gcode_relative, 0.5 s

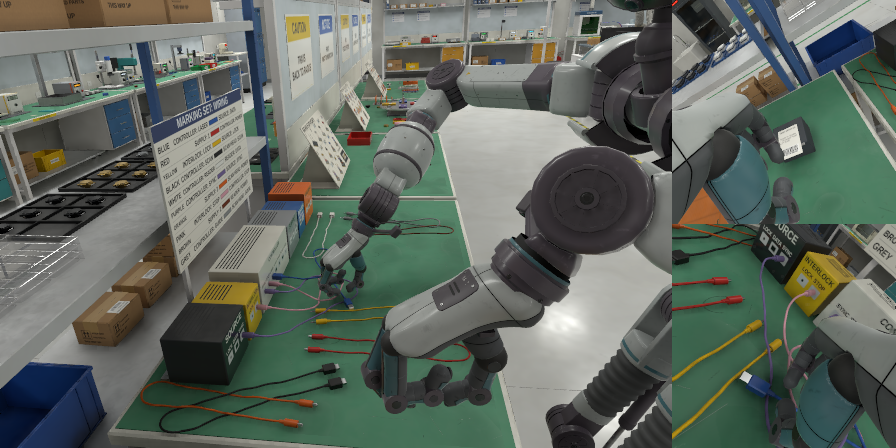R 652 -176 16, 0 -1 -100, 88 47 0, 5, tips 24 40 132, 26 77 134, 9 54 92. L 467 493 309, 1 1 -100, -98 -18 -1, 10, tips 24 -37 133, 26 -80 135, 9 -54 93. Base. Camera 495 863 675, 14 -90 -40, -99 -14 -5

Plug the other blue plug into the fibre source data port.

T1 G91 G1 X-5.0 Y7.2 Z-15.1 A0.0 B0.0 C0.6 S6.1
T1 M100 (thumb) -1.4 -5.9 3.3
T1 M100 (index) -1.2 4.6 3.3
T1 M100 (middle) -0.2 0.0 3.4
T2 G91 G1 X0.0 Y0.0 Z0.0 A0.0 B0.0 C0.0 S9.2
